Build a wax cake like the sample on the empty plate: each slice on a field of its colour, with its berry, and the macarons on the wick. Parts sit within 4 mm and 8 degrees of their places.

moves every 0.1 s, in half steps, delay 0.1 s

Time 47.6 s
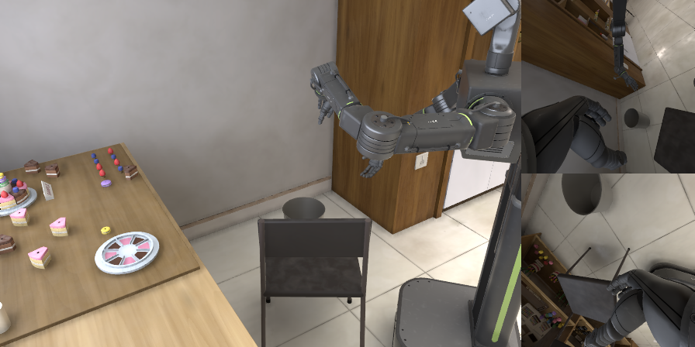C530 R595744673429500429500600500072t513497605i517582605m503582606r490582602l477581589e673671669 L544644577474596512457500410050t513492605i518430605m503429605r490430602l477427592e571618485

B512482576
B512483571
B511485566
B510486560
B508487553
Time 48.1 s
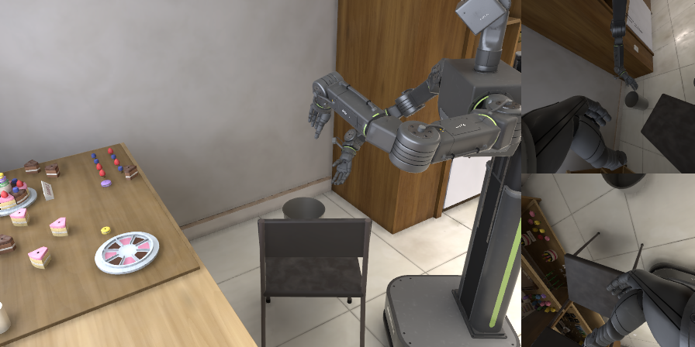C530 R566744660447500415500600500072t513497605i517582605m503582606r490582602l477581589e646671674 L539644555472596506479500402050t513492605i518430605m503429605r490430602l477427592e585618473

B507489546
B506491539
B505493531
B503495522
B502497513
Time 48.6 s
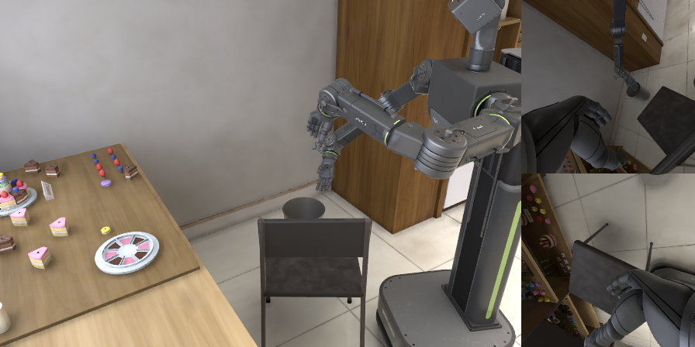C530 R549744648461500408500600500072t513497605i517582605m503582606r490582602l477581589e623671673 L538644539472596502494500400050t513492605i518430605m503429605r490430602l477427592e597618465

B501498506
hold
hold
hold
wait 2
R501504499 L501504499
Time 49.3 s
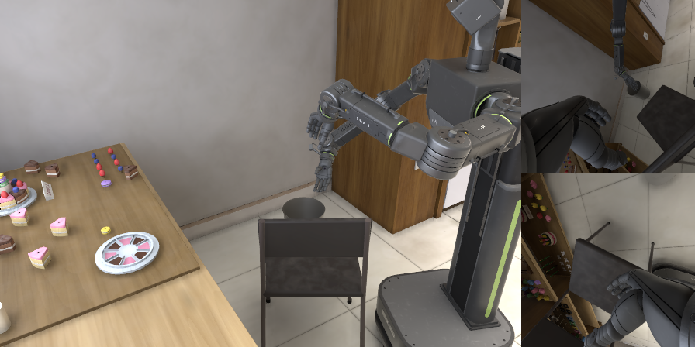C530 R548744647462500408500600500072t513497605i517582605m503582606r490582602l477581589e622671673 L538644538472596501495500400050t513492605i518430605m503429605r490430602l477427592e598618465

R501512499e499516499 L503514497e499516501
R501524499e499528499 L503526497e499528501
R501536499e500540503 L503538497e499542501
R503548500e499550499 L503546500e499550501
R503558500e496558493 L503558500e499556501
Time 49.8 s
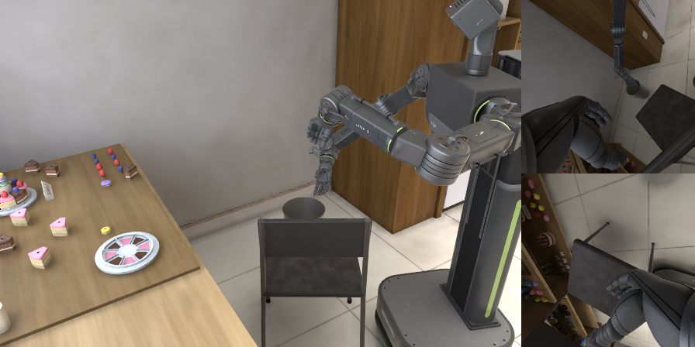C530 R548749647462500408500600500072t513497605i517582605m503582606r490582602l477581589e621674673 L538649538472596501495500400050t513492605i518430605m503429605r490430602l477427592e598622464

R501560499e493560490 L503562500e500558500
R501558499e493560490 L503560497e500558500
R500550497e496554496 L503552497e499554501
R501548499e499552499 L503548497e499552501
R501548499e497552500 L501548499e499550501
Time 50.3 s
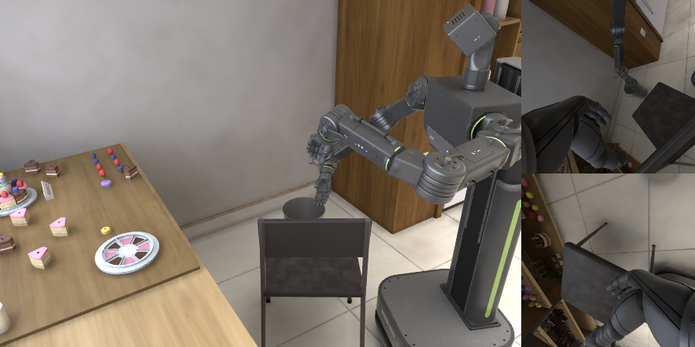C530 R548762647462500408500600500072t513497605i517582605m503582606r490582602l477581589e621689672 L538663538472596501495500400050t513492605i518430605m503429605r490430602l477427592e598637464

R503548500e499552501 L501548499e499550501
R501550499e497552500 L501550499e499552501
R501552499e497554497 L503552497e499554501
R501550499e497554497 L504552499e499554501
R501548499e499552499 L503550497e499552501
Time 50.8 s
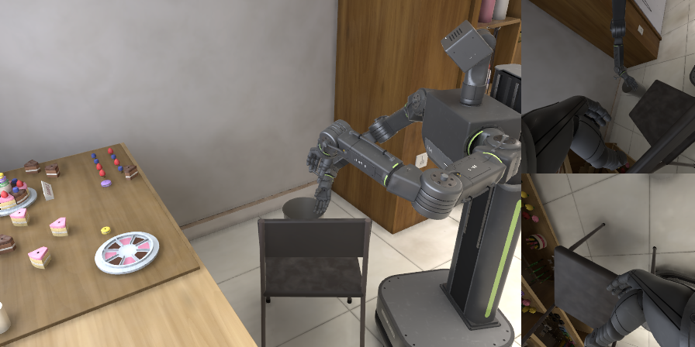C530 R548774647462500408500600500072t513497605i517582605m503582606r490582602l477581589e621700671 L538674538472596501495500400050t513492605i518430605m503429605r490430602l477427592e598648464

R501548499e499552499 L501550499e499552501
R501548499e497550500 L501548499e499550501
R501550499e497552497 L503550500e499552501
R500546500e499550501 L503546500e499550501
R503550500e499554499 L503550500e499554501
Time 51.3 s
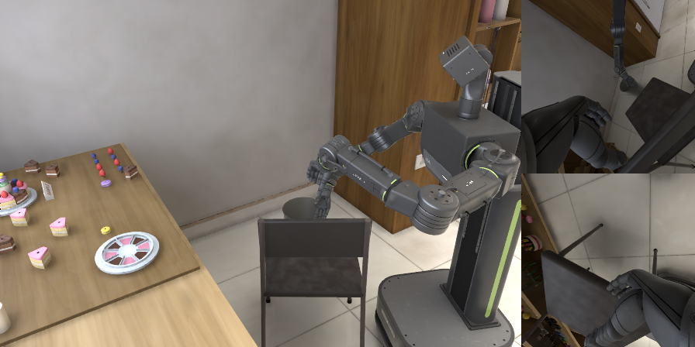C530 R548785647462500408500600500072t513497605i517582605m503582606r490582602l477581589e621711671 L538685538472596501495500400050t513492605i518430605m503429605r490430602l477427592e598659464

R503548500e500552500 L501550499e499552501
R501548499e499550499 L503550497e499552501
R501546499e497550500 L503548497e499550501
R500548500e497550500 L503548497e499550501
R501550499e499554499 L501550499e499552501
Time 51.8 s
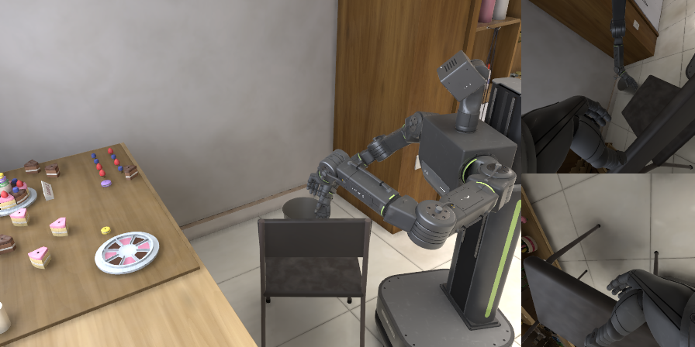C530 R548795647462500408500600500072t513497605i517582605m503582606r490582602l477581589e621722672 L538696538472596501495500400050t513492605i518430605m503429605r490430602l477427592e598670464

R501548499e500552500 L501548499e499552501
R501540499e503546506 L501542499e499548501
R500530500e504536510 L501532499e497538503
R501518499e501524507 L503518500e499524501
L503508500
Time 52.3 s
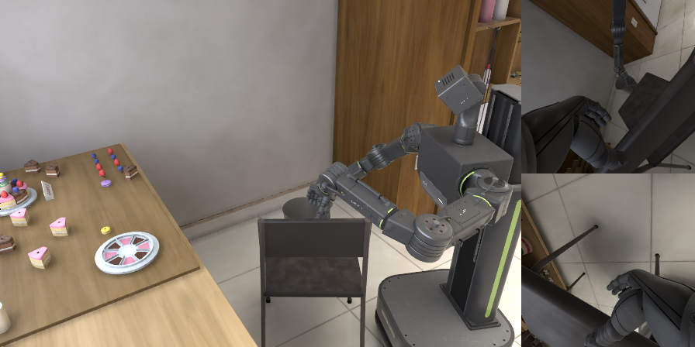C530 R548804647462500408500600500072t513497605i517582605m503582606r490582602l477581589e621730673 L538704538472596501495500400050t513492605i518430605m503429605r490430602l477427592e598678465

hold
hold
hold
R492498483t500501500i500498500m500499500r500498500l500498501 L500520500t500498500i500503501m500502501r500502500l500501500
R480498464t500504500i500495500m500496500r500495500l500495502 L497540500501500501500t500495500i500506501m500505501r500505500l500504500
R466496441500502500500r500495500 L496566501500500503500i500505500m500505500
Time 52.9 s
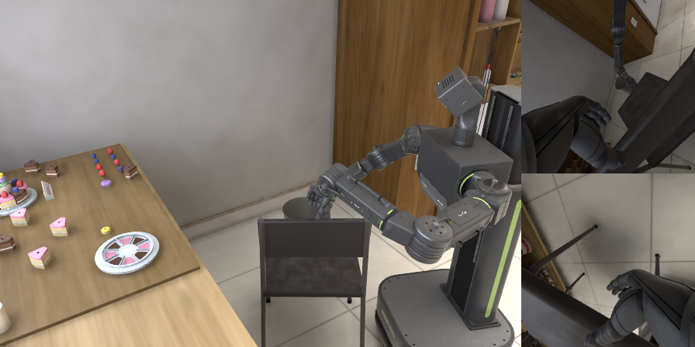C530 R548804645462500408500600500071t513498605i517580605m503581606r490581602l477580590e621731673 L538706539472596501495500400048t513492605i518431605m503430605r490430602l477428592e598680465

R459496428t499503500i500495500m500496500r500495500 L494578500t500496500i500504500m500505500r500505500l500503499
R460496430t499503500i500496500m500495500r500496500 L496576501500500503500t500499500m500501500l500503500
R466496441t500503500 L497564503501502504500t501488498i500507499m500504499l500503500
R477496458t500503500 L499546501t500499500i500501500m500501500
R485496473t500503500i500498500 L499530501t500492499i500504499m500503499
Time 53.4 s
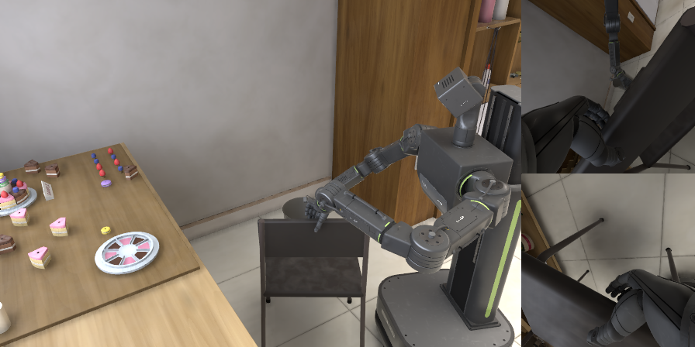C530 R539804632461500408500600500059t513503605i517574605m504574606r490574602l477576591e617734669 L536721539470595502494500400032t513483604i518439605m503436605r490436603l477434592e598688464

R495498486t501517499i500490500m500495499 Lt499503500i500497500m500499500
Rt500501500i500499500m500499500
Ri500503500m500501500
Rt499500500i500498500m500498500r500497500l500496500 Lt500498500i500502500m500503500r500503500l500502500
Rt500503500m500495500r500495500l500494500 Lt500496500i500504500m500505500r500506500l500504500
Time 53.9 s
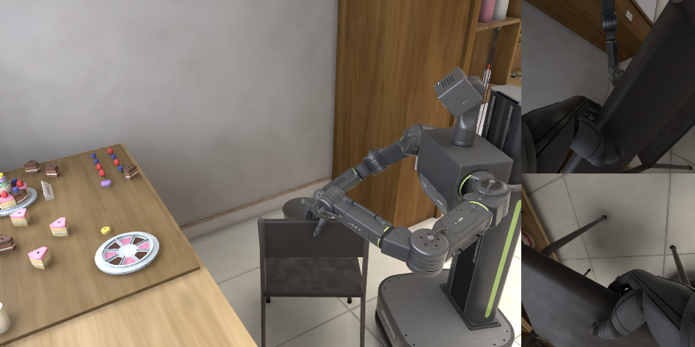C530 R538804630461500408500600500052t513507605i517572605m504573605r490574602l477576591e616734668 L536724539469595502494500400035t512484604i518437605m503436605r490436603l477434592e598689464

Rt500503500i500496500r500495500l500495500 Li500504500
Rt500503500i500495500m500495500r500495500l500495500 Lt500497500i500504500m500505500r500506500l500504500
Rt500504500i500495500m500495500r500495500l500494500 Lt500497500i500504500m500505500r500506500l500504500
Ri500495500m500495500r500495500 Li500504500r500506500l500504500
Rt500504500i500494500m500495500r500495500l499495500 Lt500497500i500504500m500505500r500506500l500505500
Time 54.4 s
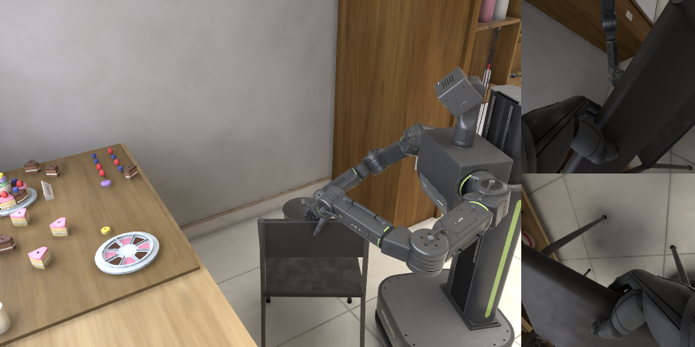C530 R538804630461500408500600500038t513513605i517563606m504565605r490566602l477566592e616734668 L536724539469595502494500400023t513479604i518443605m503444605r490445603l477440592e598689464

Rt500505500i500494500m500495500r500495500l499494500 Lt500497500i500504500m500505500r500506500l500505500
Ri500497500m500495500r500495500l500494500 Li500504500m500505500r500501499l500505500
Rt500501500i500500499m500495500r500495500l500494500 Lt500501500i500504500m500499500l500506500
Rt501518495i500489497m500496498r500493500l500495500 Lt501493498i500503499m500502499r500503499
Rt503534487i500480494m500492497r500496499l500499500 Lt502475491i499511496m501507497r500504499
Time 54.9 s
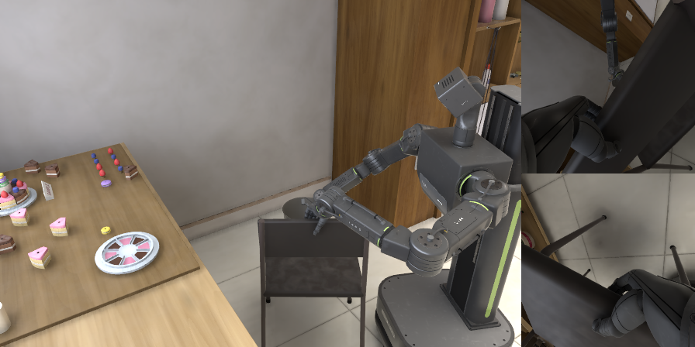C530 R538804630461500408500600500032t513515605i517560605m504560606r490560602l477559592e616734668 L536724540469595502494500400018t513478604i518447605m503447606r490448602l477448592e598689464

Rt506546477i499474491m500488495r500493498l501497500 Lt505462481i499519491m501512495r500505498
R501496499500502500500r500492498 Lt506460477i499522490m501513494r501507497l500501500
R501498499i500474490m500487495r500493498 Lt506460477i500523490m500514494l500504499
Rr501493498
Lt505460476i499523489
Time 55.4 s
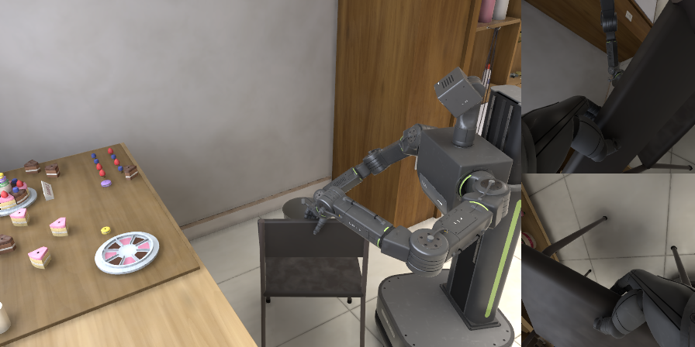C530 R538804630460500408499600500029t512518605i518559605m503559605r489559602l477559592e616734668 L536724539469595502494500400014t513475604i517448605m503448605r490449602l477450592e598689464

Lt506460476l501503499
hold
R499498499500500500500
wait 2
R500496500
R500486500e497488500 L503490497e500484500
R500470500e496472498 L503472497e500466500
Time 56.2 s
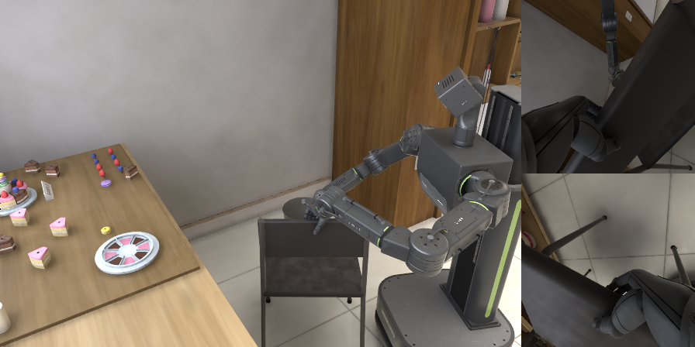C530 R538804629461500408500600500028t513518605i521559605m503559605r490559602l477559592e616734668 L536724540469595502494500400014t513475604i518449605m502449605r490449602l477451592e598689464

R499450499e496452501 L503452497e500450500
R499432499t505543477r500493498l500497500e498442504 L504432499r500505498e500442500
R503426497e498440504 L508422500e499440501
R503430497e497444500 L511420500e499440501
R501452499e494466494 L508444500e497462503
